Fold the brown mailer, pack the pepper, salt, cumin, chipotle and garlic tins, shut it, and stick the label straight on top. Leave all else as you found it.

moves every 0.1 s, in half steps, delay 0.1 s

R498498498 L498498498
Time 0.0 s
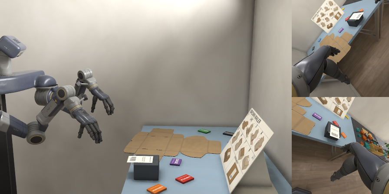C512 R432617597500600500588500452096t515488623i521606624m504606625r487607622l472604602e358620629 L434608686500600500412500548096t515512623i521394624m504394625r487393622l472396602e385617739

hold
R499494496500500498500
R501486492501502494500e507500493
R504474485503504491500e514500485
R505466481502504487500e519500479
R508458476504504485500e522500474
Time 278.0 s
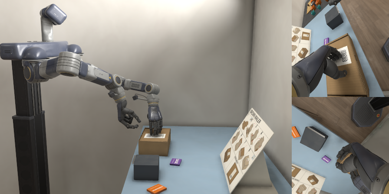C512 R487608624585550484451587508014t516532624i524562625m506561625r490541566l479539560e416530577 L506633674498598520490480597051t515486624i521420626m504420626r487420622l473418609e455576747

L461496507i500500499m500501500
L470510505i500501500
L488518502
L498514500
hold
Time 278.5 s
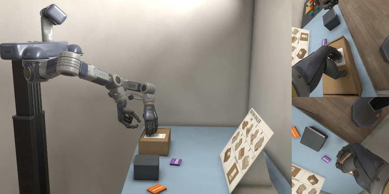C512 R486608624585550484451587508014t516532624i524562625m506561625r490541566l479539560e416529577 L500634675498598520490480597049t515486624i521422625m504422625r487420622l473418609e453579750

hold
Li500498500
Lm500498500
Lm500497500
hold
L498500502i500497500
L499470504
L499434506e514466510
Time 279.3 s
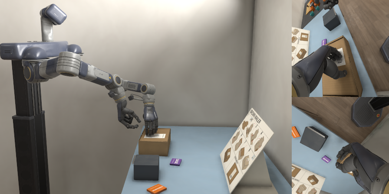C512 R487608624585550484451587508014t516532624i524562625m506561625r490541566l479539560e416530577 L500633675498598520490480597051t515486624i521420625m504420625r487420622l473418609e453578751

L499416518500492500500i500501500m501500500
L496416533500482500500m500501500
L495420543500478500500
L498422547500476500500
L498426547500476502500e498466535
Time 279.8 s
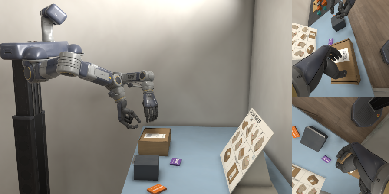C512 R486608624585550484451587508014t516532624i524562625m506561625r490541566l479539560e416529577 L500612683496598520477480595050t515486624i521420625m504420625r487420622l473418609e454570760

L497430543502478502500
L497456527502486500500
hold
hold
hold
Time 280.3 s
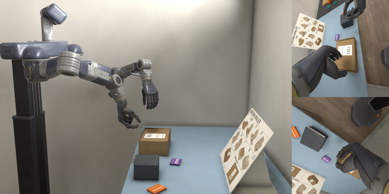C512 R487608624585550484451587508014t516532624i524562625m506561625r490541566l479539560e416529577 L500600690493598519465479591050t515486624i521420625m504420625r487420622l473418609e453566765

hold
hold
R496498503
hold
hold
R498500500
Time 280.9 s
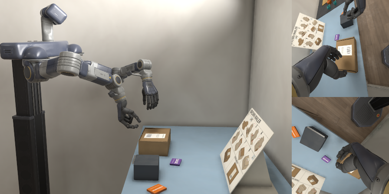C512 R487608624585550484451587508014t516532624i524562625m506561625r490541566l479539560e416529577 L500600690493598520465479591050t515486624i521420625m504420625r487420622l473418609e453566765

hold
Rt499495501i500505500m500505500
Rt499486501i500513500m500514500
Rt500483500i500517500m500517500
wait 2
Rt500498500
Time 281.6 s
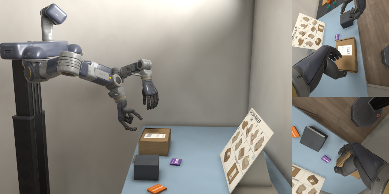C512 R487608624585550484451587508049t515515624i524579625m506579625r490541566l479539560e416529577 L500600690493598520465479591050t515486624i521420625m504420625r487420622l473418609e453566765

hold
hold
hold
hold
hold
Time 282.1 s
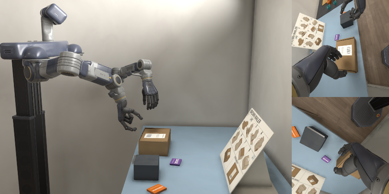C512 R487608624585550484451587508050t515514624i524580625m506579625r490541566l479539560e416529577 L500600690493598520465479591050t515486624i521420625m504420625r487420622l473418609e453566765

hold
hold
hold
hold
hold
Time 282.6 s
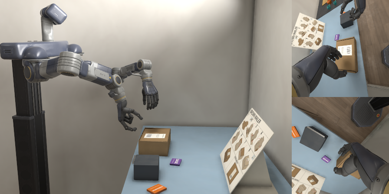C512 R487608624585550484451587508050t515514624i524580625m506579625r490541566l479539560e416529577 L500600690493598520465479591050t515486624i521420625m504420625r487420622l473418609e453566765

done
